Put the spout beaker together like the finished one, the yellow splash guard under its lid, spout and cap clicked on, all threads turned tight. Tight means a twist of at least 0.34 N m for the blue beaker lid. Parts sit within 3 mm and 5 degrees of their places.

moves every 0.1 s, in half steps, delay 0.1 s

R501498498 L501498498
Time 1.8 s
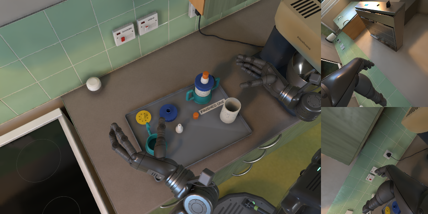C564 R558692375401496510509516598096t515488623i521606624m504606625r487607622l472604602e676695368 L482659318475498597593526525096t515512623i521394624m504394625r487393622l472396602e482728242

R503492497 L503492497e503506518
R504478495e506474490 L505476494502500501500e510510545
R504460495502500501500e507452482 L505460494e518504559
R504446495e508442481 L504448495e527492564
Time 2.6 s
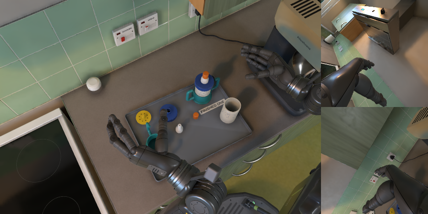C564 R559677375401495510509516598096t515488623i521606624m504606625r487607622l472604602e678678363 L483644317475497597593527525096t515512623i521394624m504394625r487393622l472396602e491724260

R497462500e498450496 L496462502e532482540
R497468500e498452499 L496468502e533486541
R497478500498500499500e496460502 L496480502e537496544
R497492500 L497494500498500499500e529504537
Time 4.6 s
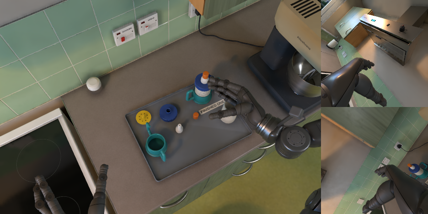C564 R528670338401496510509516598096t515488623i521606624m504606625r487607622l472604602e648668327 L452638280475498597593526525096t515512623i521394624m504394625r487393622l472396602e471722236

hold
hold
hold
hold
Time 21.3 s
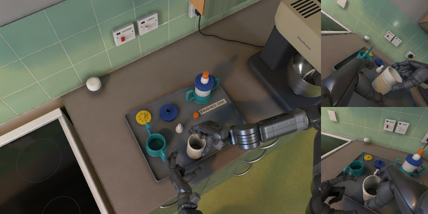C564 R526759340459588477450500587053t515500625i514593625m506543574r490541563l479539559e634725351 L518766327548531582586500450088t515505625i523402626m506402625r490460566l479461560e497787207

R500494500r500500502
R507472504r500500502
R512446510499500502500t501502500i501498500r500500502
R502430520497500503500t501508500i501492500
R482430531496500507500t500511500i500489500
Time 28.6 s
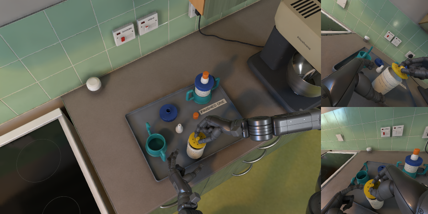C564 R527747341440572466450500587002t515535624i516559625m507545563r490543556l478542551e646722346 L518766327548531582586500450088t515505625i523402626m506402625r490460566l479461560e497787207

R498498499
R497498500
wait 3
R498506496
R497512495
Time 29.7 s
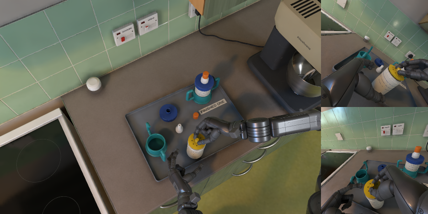C564 R527751340440572466450500587002t515535624i516559625m507545563r490543556l478542551e646723346 L518766327548531582586500450088t515505625i523402626m506402625r490460566l479461560e497787207

Rt500503499i500498499
R498500499t500499500i500501500
Rt500499500i500501500
Rt500498500i500501500
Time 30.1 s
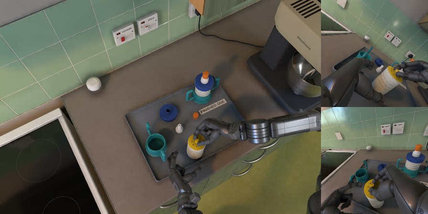C564 R527752340440572466450500587004t515534624i516561625m507545563r490543556l478542551e646724346 L518766327548531582586500450088t515505625i523402626m506402625r490460566l479461560e497787207

Rt500498500i500502500
Rt500494500i500505500m500500502r500499501l500499501
Rr500499502l500500503
Rt500495500i499504500m500499507r500498506l500499504
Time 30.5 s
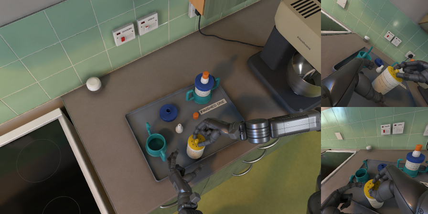C564 R527752341440572466450500587010t515530624i516564625m507545564r490543556l478541552e646724346 L518766327548531582586500450088t515505625i523402626m506402625r490460566l479461560e497787207

Rm500498508r500499504l501497504
Rm500498505r500499507l501498505
Rm500499503r500499505
Rm499500502
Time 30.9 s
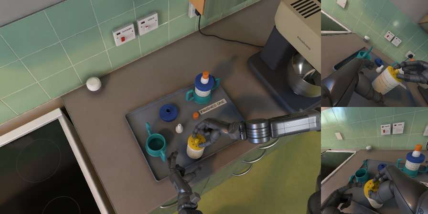C564 R527752341440572466450500587013t515527624i515567625m507542571r490541564l478539558e646724346 L518766327548531582586500450088t515505625i523402626m506402625r490460566l479461560e497787207

Rr500500502l500500502
Rm500501502r500500501
R501494498t500498500i500502500 L502498501
R509474508503496500500 L510502519
R514454517507490498500m500501501 L522506536
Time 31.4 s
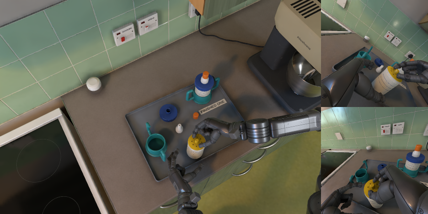C564 R528750341440572465449500586016t515525624i515569625m507543574r490540566l478539560e647723346 L519766328548531582586500450088t515505625i523402626m506402625r490460566l479461560e498787208

R503446528511480496500 L528508544
R483448536515472494500 L527510543t500498500i500502500m501503500
R468454538519468493500 L519510534t500496500i500504500m501505500e518496531
R461456540520466491500 L511510525t500496500m500505500
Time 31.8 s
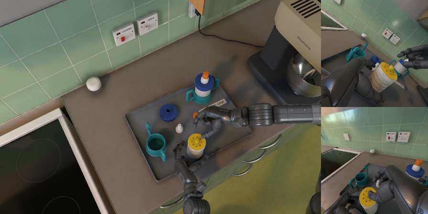C564 R526740349450578463435493575017t515525624i515570625m507544574r490540566l478539560e643721348 L525768337548531582586500450084t515502625i523404626m507404625r490460566l479461560e504788216

R460464542519466493500 L504504511t500496500i500503500m500505500
R461470543521468494500e441494521 Lt500496500i500503500m500505500
R462478546521468494500 Lt500496500i500504500m500505500
R459484549521468494500 Lt500496500m500505500
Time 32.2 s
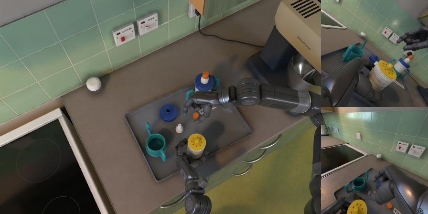C564 R519734357461585464420489559017t515525624i515570625m507544574r490540566l478539560e634721352 L525769339548531582586500450074t515498625i523408626m506410625r490460566l479461560e505787217

R456492549521466494500 Lt500497500i500503500m500505500
R457500548521466494500 Lt500496500i500504500m500505500
R459512546522468492500 Lm500505500
R464522543522468492500 Lt500496500i500504500m500505500
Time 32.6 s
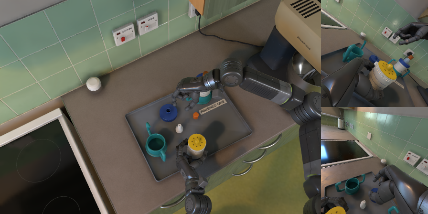C564 R511734368474591468407486535017t515525624i515570625m507544574r490540566l478539560e618721355 L525769339548531582586500450065t515494625i523412626m506415625r490460566l479461560e505788218

R468534536521468494500 Lt500501500i500504500m499500500
R473542529521468494500 Lm500499500
R478552523521468494500 Li500504500
R482556519521468494500 Li500504500
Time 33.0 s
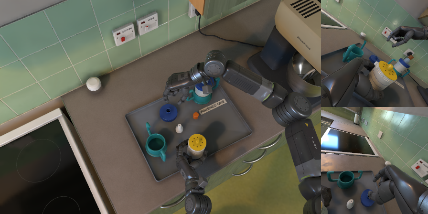C564 R504742376486596477401488511017t515525624i515570625m507544574r490540566l478539560e603722355 L525769339548531582586500450064t515495625i523416626m506416625r490460566l479461560e505788218

R486558514522468492500 Li500504500
R488558508522466492500 Lt500486500i500505500m500507499r500500499l500500499
R489560507521468494500e462506492 Lt501469496i499512498m500514497r500500497l501500497
R489562507519468493500 Lt503458491i499519497m499519495
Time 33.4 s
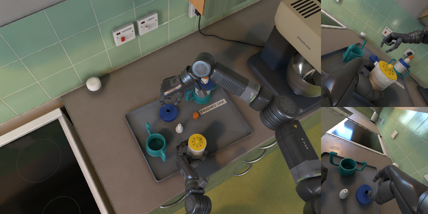C564 R502755380495599489401493485017t515525624i515570625m507544574r490540566l478539560e593725354 L525769339548531582586500450061t515493625i523418626m506417625r490460566l478461559e505788218

R492560506518472494500 Lr500500497l501499497
R495558503514478496500 Lt503459491i498523496m499522495r500500497l501500498
R496534502508488496500 Ll500500498
R498510499 Lr500500497l500500498
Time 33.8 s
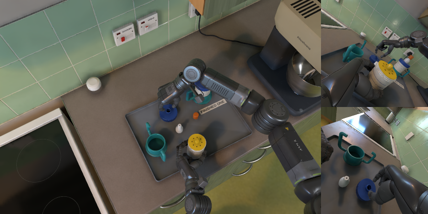C564 R500768382500600499406500467017t515525624i515570625m507544574r490540566l478539560e586728351 L525769339548531582586500450058t515492625i523419625m506418625r490460562l479460555e505787217

R500496497502500501500
Lt503458490i499522496m500520495r500499497l500499498
hold
hold
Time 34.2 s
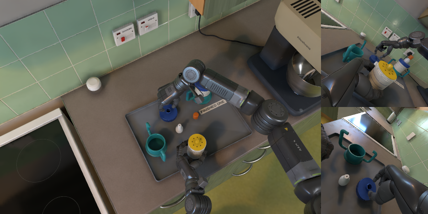C564 R500769382500600500406500466017t515525624i515570625m507544574r490540566l478539560e586728351 L525769339548531582586500450058t515492625i523419626m506418625r490460559l479460553e505787217

Lr500499498l500499498
hold
R501496496
R502496494 Lr499498499
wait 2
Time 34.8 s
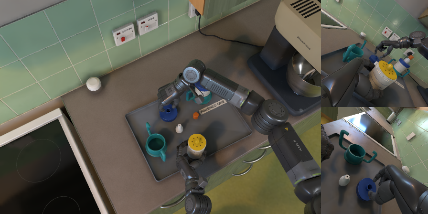C564 R500769382500600500406500466017t515525624i515570625m507544574r490540566l478539560e586728351 L525769339548531582586500450058t515492625i524419626m507418625r490458556l478459551e505787217

hold
Rt500499501i500501501m500500501
Rt500491502i501510502m499501512
Rt500478502i502522502m498514535
Rt500470499i505527499m498541546
Rt500473497i504524497m499553537
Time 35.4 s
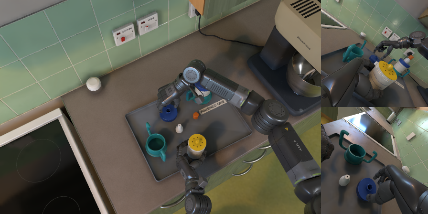C564 R500769382500600500406500466043t515510626i516586628m505549600r490540566l478539560e586728351 L525769339548531582586500450058t515492625i524419626m507418625r490457556l478458551e505787217

Ri506515497m502545516
Rm502527502
Rt500497499
hold
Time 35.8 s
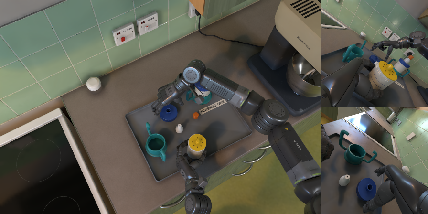C564 R500769382500600500406500466096t515489623i523605625m506603626r490540566l478539560e586728351 L525769339548531582586500450058t515492625i524419626m507418625r490457556l478458551e505787217

hold
hold
hold
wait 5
Lt504459490
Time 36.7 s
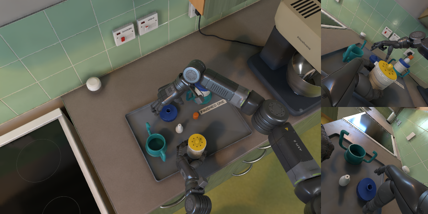C564 R500769382500600500406500466096t515488623i523605625m506606625r490540566l478539560e586728351 L525769339548531582586500450058t515492625i524419626m507418625r490457556l478458551e505787217

hold
hold
hold
hold
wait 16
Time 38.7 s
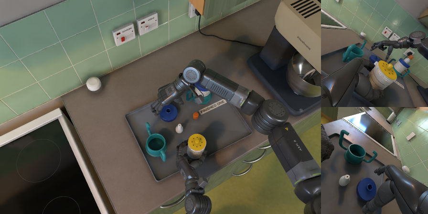C564 R500769382500600500406500466096t515488623i523605625m506606625r490540566l478539560e586728351 L525769339548531582586500450058t516492625i524419626m507418625r490457556l478458551e505787217

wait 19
R500522497t500505501i501498500m500498500
R497546497t500509503
R500552497t501518504i500494502m500493501r500500498l501500498
R500536497t500507500i500499499m500495500r499500500l501500500
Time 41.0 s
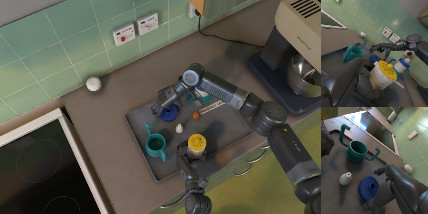C564 R500776382500600500406500466089t515497625i524599627m506603625r490540566l478539560e586732351 L525769339548531582586500450058t516492625i524419626m507418625r490457556l478458551e505787217

R501520498t500501499i500501499m500495500r500500501
R500504497t500497499m500496500r500500501
Rt500502499i500503498m500495500
Ri500504498m500495500
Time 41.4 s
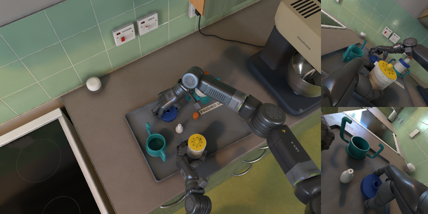C564 R500779382500600500406500466081t515499625i523595627m506596625r490540566l479539560e585733350 L525769339548531582586500450058t516492625i524419626m507418625r490457556l478458551e505787217

Rm500495500
Rt500505500i501509498m500495500
Rt500506500m500495500
Rt500506500m500495500
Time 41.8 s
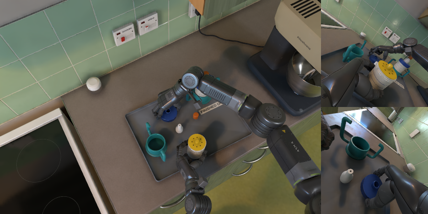C564 R500779382500600500406500466076t515504624i523599627m506591625r490540566l479539560e585733350 L525769339548531582586500450058t516492625i524419626m507418625r490457556l478458551e505787217

Rt500508500i500499500r500500499l500500499
Rt501520499i499492502m500490499r500500497l500500498
R501494496500498500500t501532497i499487503m500484498l501500497
R504472493500494500500t501531496i499490502m500482498r500500497
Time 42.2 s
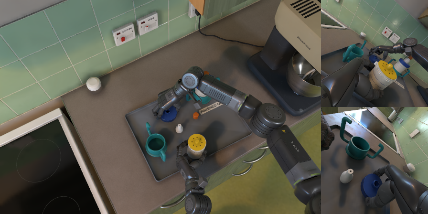C564 R500779382500600500406500466071t516508624i523595627m506591625r490540564l479539558e585733350 L525769339548531582586500450058t516492625i524419626m507418625r490457556l478458551e505787217

R507446485500486500500t501531495i500490501m500480497r500500497l501501497
R512424476500476500500r500500497
R520412467500468500500r500500497l500500498e502458507
R522408461500466500500m500479497r500500497l500500498
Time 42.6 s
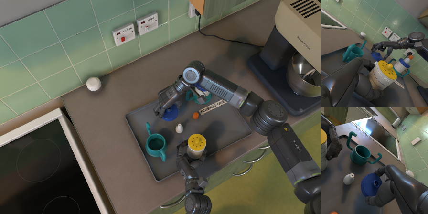C564 R502768379500600500411500454068t516509625i523593627m506592625r490540561l479540555e586729351 L525769339548531582586500450058t516492625i524419626m507418625r490457556l478458551e505787217

R525408458500464500500
R528418451500464500500r500501497l500501498
R535426443500464500500
R542442431498464499500
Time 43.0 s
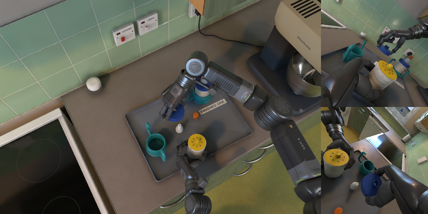C564 R508748368499600500428500430068t516509625i523593627m506591625r490541557l479540552e588721353 L525769339548531582586500450058t516492625i524419626m507418625r490457556l478458551e505787217

R549460423500464497500t500530495r500501499l500501499
R551480417498464499500e540506508
R552492416498464499500e540506508
R550498419498466499500r499501499
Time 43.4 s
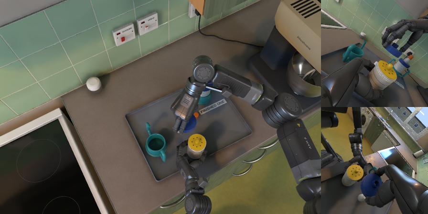C564 R518743354500600501446500416068t516509625i523593627m506591625r490542557l478541552e594721354 L525769339548531582586500450058t516492625i524419626m507418625r490457556l478458551e505787217

R543502427498470499500
R532508443498478499500
R521512463498486499500
R510510479498492499500
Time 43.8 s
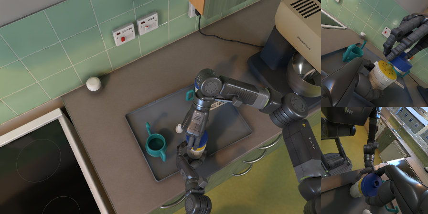C564 R526744341500600501463501407068t516509625i523593627m506591625r490542556l478542551e601723355 L525769339548531582586500450058t516492625i524419626m507418625r490457556l478458551e505787217

hold
hold
hold
hold
R499508502
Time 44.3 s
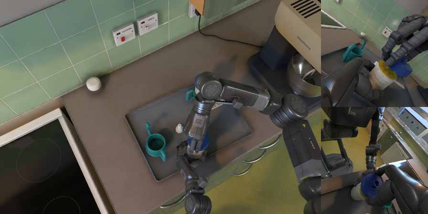C564 R526745340501600500466500406068t516509625i523593627m506591625r490542556l478542551e601724355 L525769339548531582586500450058t516492625i524419626m507418625r490457556l478458551e505787217

R497520503t499530495i500492501r500501500
R497526503 Lt502459490
R500526500
R501520498
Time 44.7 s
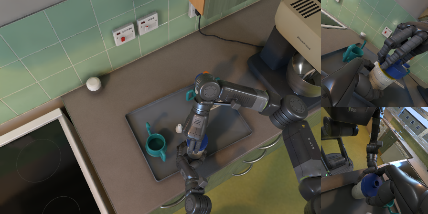C564 R526750341501600500466500406068t515509625i524593627m506592625r490543556l478542551e601726355 L525769339548531582586500450058t515492625i524419626m507418625r490457556l478458551e505787217

R501514496
R500508497
R500508497
hold
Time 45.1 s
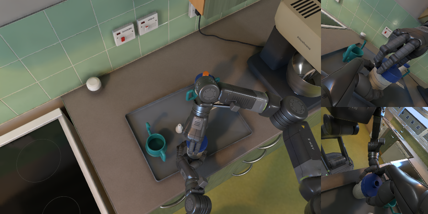C564 R526753341501600500466500406068t514509625i524593627m506592625r490543556l478542551e602728354 L525769339548531582586500450058t515492624i524419626m507418625r490457556l478458551e505787217

hold
hold
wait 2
R501498496500546500500t502530495i498492501e547496503
R503498497500592500500
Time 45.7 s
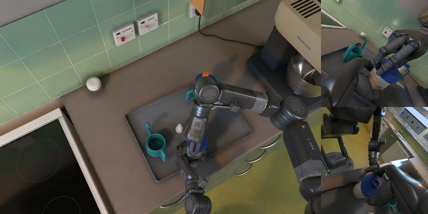C564 R526754341501600500466500406068t514509625i524593627m506591625r490543556l478542551e602728354 L525769339548531582586500450058t515492624i524419626m507418625r490457556l478458551e505787217

R505500497499614502500
R504498495500612503500
R502498494500606500500
R498498493500602500500 L500496497500500500500
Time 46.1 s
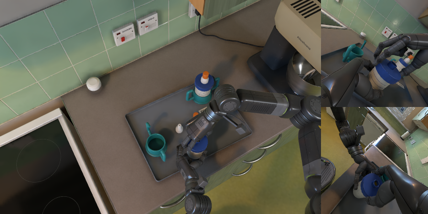C564 R527754341500600501411501454068t515509625i524593627m506591625r490543556l478542551e620726354 L525769339548531582586500450058t515492624i524419626m507418625r490457556l478458551e505787217

R498498493499602502500
R498500493499600502500
R499500494500602500500
R497498495500608500500
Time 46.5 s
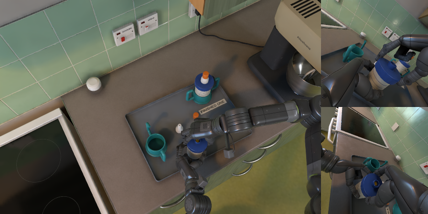C564 R527754340500600500403500524068t515509625i524593627m506591625r490543556l478542551e624724354 L525769339548531582586500450058t515492624i524419626m507418625r490457556l478458551e504787217

R495498496500614500500
R494500495500616500500e392484504 L500498497
R494500495501612498500e390452497
R497500495500608497500e401424490
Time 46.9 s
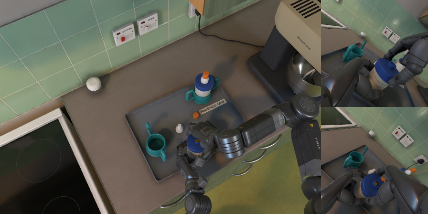C564 R527754339499600499458500591068t514509624i523593627m505591625r490543556l478542551e602720355 L525769339548531582586500450058t515492624i524419626m507418625r490457556l478458551e504787217

R495500496500604497500t502522498i499495501m501485499e410396480
R497500497500608497500t501506500i500498500m500495500e419384469 Le500500503
R498498499500604497500t501499500i501500500m500500501e427402463
R498498499500566497500t501498500i500501500m500501500
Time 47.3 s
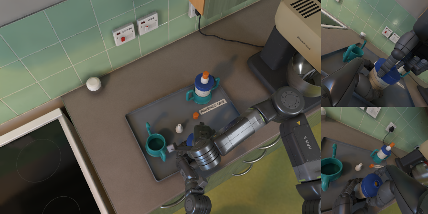C564 R526754339499600500523500597069t512509624i523594627m505592625r490543556l478542551e589704352 L525769339548531582586500450058t515492624i524419626m507418625r490457556l478458551e504787218

R500498497500526497500t501498500i500502500m500501500e482484490 Lt504459490i498522496m499521494
Rt501498500i499502500m500502500
R503496497t501493500i500504499m500505500r500499502l500499501
R503498497500500500500t502489500i500507498m501506500
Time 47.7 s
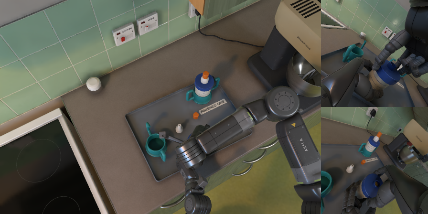C564 R526754339500600500550500586075t513506624i524597627m505595626r490543556l478542551e583698348 L525769339548531582586500449058t515492624i523419626m506418625r490457556l478458551e504787218

R500498497500490500500t502491500i500509497m501503500r500498506l501498505e508486499
R500498497500450500500t501496500i500506498m501499500r500499504l500500504e534462500
R503496497500410500500l500499503e566466508
R505496497500388500500r500500502l500500502
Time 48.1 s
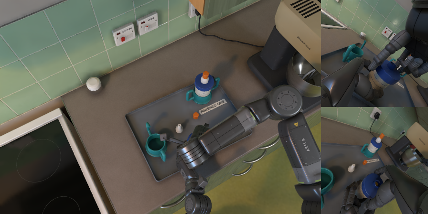C564 R526755339500600500537500593091t515496624i524603625m506599626r490541561l478540555e586694348 L525769339548531582586500450058t515492624i523419626m506418625r490457556l478458551e505787218

R507496498500386500500i500501500r500500502e610508521
R506496499500388500500i500499500r500500502l501500502
R503496500500388500500i500498501r500500502
R502498501502392501500i500497501r500500502l501500502e608540505
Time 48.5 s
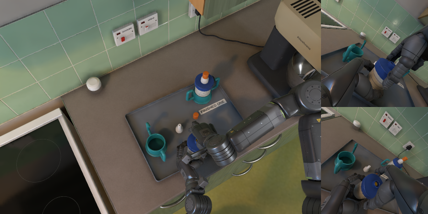C564 R527754339501600500449501586090t515496624i524603625m506598626r490541564l478539558e613697353 L525769339548531582586500450058t515492624i523419625m506418625r490457556l478458551e505787218

R502498501500398503500i500496500
R500498500499406502500i500495500r500499501
R499496502499412502500
R497496503499416502500
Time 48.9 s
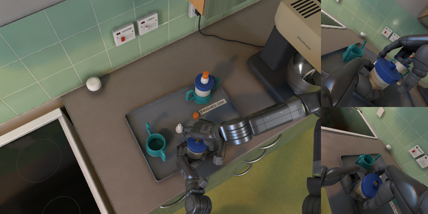C564 R527754339501600500407501538087t515496624i524598626m506598626r490541566l479539559e625702352 L525769339548531582586500450058t515492624i523419625m506418625r490457556l478458551e504787217

R497498503500418500500
R497498503500418500500
R499498502500414500500e471536513
R497498500500404500500
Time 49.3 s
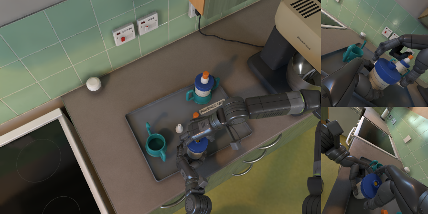C564 R527754340501600500402501478087t515496624i524597625m506598626r490540566l479539559e627706353 L525769339548531582586500450058t515492624i523419625m506418625r490457556l478458551e504787217

R498500499500394500500t500503500i500496500m500497500
R496498499500390500500t500504500i500495500m500496500
R495498496500400500500t500504500i500495500m500496500
R497498497499440502500t500504500i500495500m500496500
